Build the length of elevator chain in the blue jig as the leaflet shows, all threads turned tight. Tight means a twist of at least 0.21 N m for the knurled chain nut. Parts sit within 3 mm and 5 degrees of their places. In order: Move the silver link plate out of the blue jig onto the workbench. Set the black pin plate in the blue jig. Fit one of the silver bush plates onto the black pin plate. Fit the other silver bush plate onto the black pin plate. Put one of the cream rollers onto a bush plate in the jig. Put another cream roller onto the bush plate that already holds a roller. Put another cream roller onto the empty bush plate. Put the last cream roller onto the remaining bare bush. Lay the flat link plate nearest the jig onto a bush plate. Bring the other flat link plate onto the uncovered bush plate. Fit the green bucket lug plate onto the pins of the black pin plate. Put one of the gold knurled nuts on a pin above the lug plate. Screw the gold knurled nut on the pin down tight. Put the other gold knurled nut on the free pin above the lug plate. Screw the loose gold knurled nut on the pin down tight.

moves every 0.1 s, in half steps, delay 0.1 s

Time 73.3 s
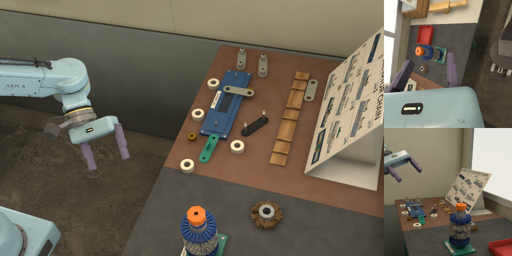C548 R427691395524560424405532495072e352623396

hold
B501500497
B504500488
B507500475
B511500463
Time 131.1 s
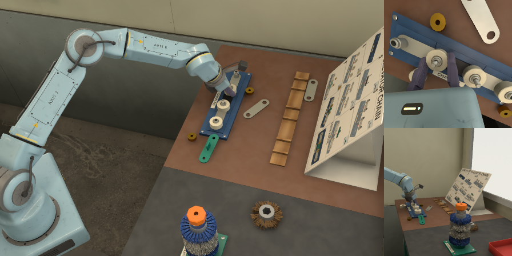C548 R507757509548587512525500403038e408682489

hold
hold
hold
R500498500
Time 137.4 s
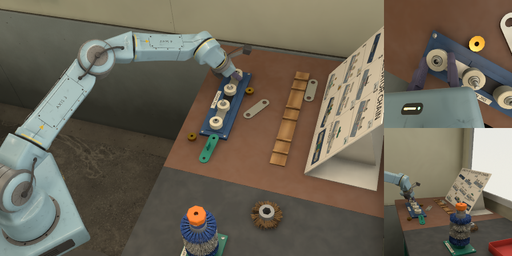C548 R514757527553583517531500405038e412694492

R500504500498500500510
R500504500498500500508
hold
R500498500
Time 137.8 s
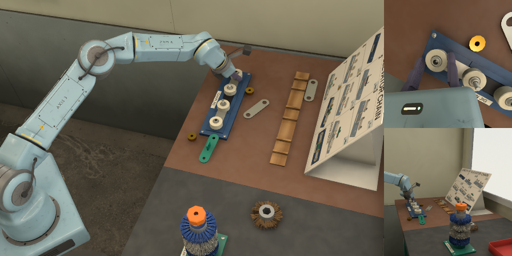C548 R514757527553583517531499405046e412695492

R500496500
R500492498
R500482496
R503464494
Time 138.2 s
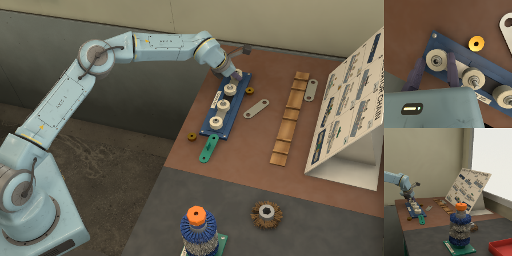C548 R514756527553583517531499405046e412695492

R505448487500496500500
R514446461500488502500
R523452436497480506500
R531472421497476506500
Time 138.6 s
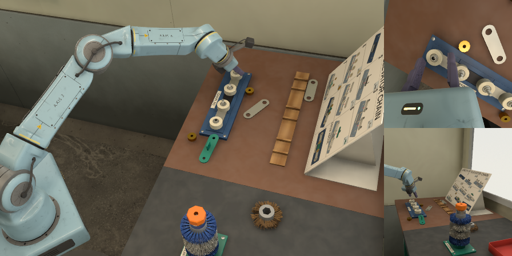C548 R516745521551584520537499407046e413687488

R531490417497472506500
R532502411497472506500
R532512413497472506500
R526534424497476506500
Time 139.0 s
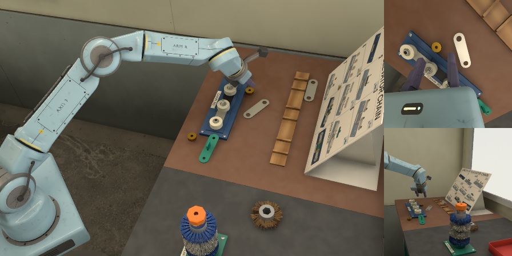C548 R523744503542586527555500416046e422679476

R523550440498480504500
R512554467
R505546487500496502500
R500526498
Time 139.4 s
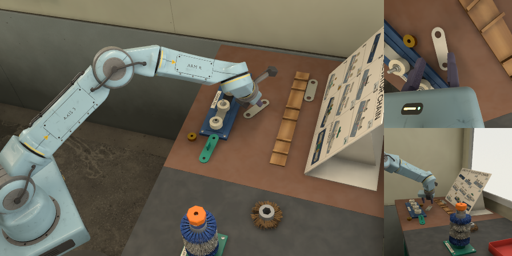C548 R526753492537588531564500424046e430681467

R500508498500500500500
hold
hold
R505516507500500500493
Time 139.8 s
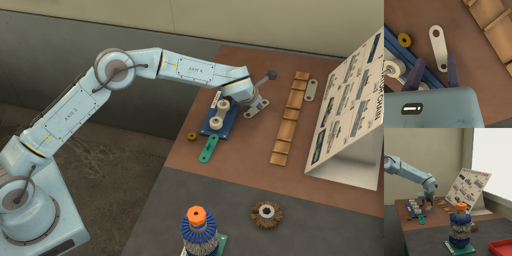C548 R526755492536588531565500424046e431682467

R509530511
R509534513
R507524511
R503514506
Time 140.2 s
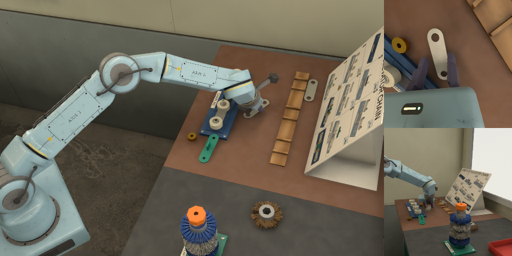C548 R528762494536588531565500424039e434688468

hold
hold
hold
R500500500500500500461
hold
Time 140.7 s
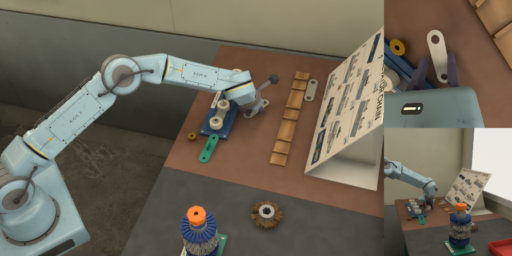C548 R528762494536588531565501424039e434688468

hold
hold
hold
hold
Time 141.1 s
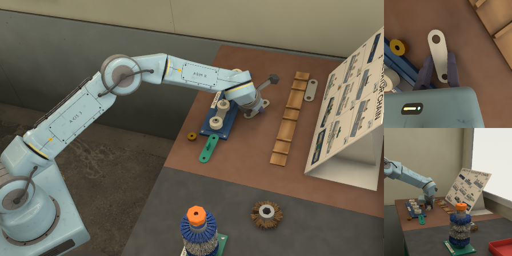C548 R528762495536588531565501424029e434688468

R500496500
R498480504500498500500
R495462511500494500500
R487442523500488500500
R480434534500482500500
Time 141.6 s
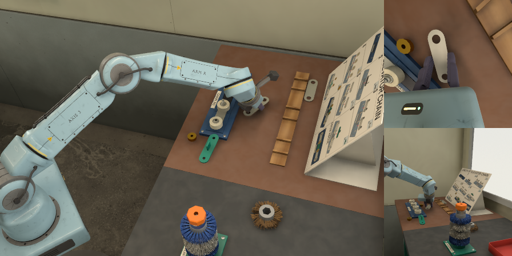C548 R527757496535588533567500426029e432685468

R473440547500476500500
R468458557500472500500
R465476563500468500500
R463490562500466500500
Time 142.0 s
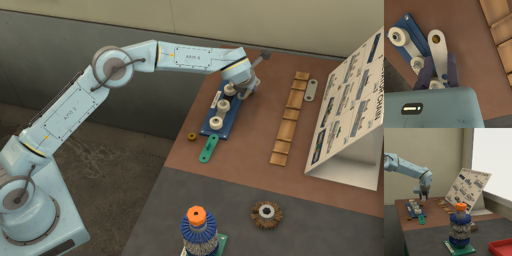C548 R521745507529588539580500440029e429681468

R465500559500468500500
R468504555500472500500
R473504543500478500500
R480506532500484502500
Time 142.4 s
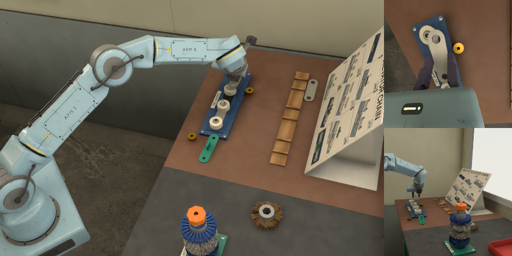C548 R515745518520588544591500458029e429682470

R490504517500490502500
hold
hold
hold
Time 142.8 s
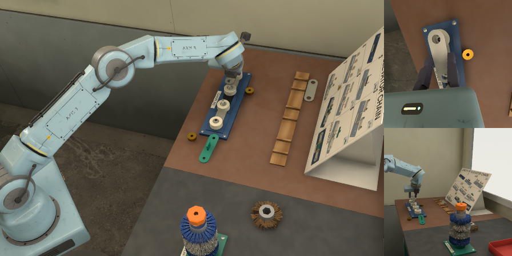C548 R512746523516588545594501466029e429684471

R500500500
R500504500502500498500
R500508500
R500510500
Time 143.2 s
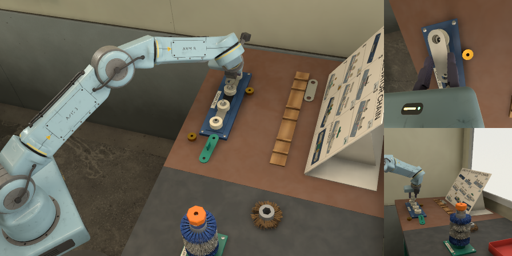C548 R512747523516588546594500466029e429684471

R500512500
R500512500
R500512500
R500510500
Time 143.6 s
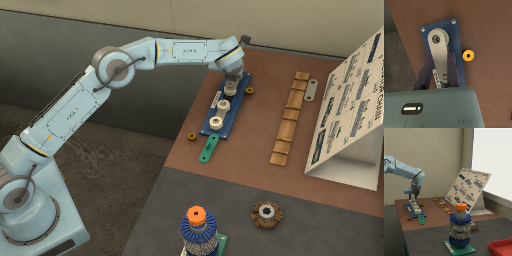C548 R512749523517587546594500466029e429685471

R500510500
R498510500
R498512500
R500510502
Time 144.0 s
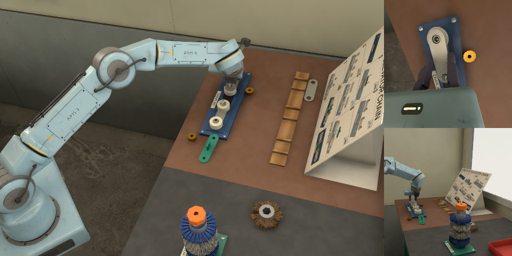C548 R512752523516587546594500466029e429686472

R500506500
hold
hold
R500504500500500500540
R500504500500500500540
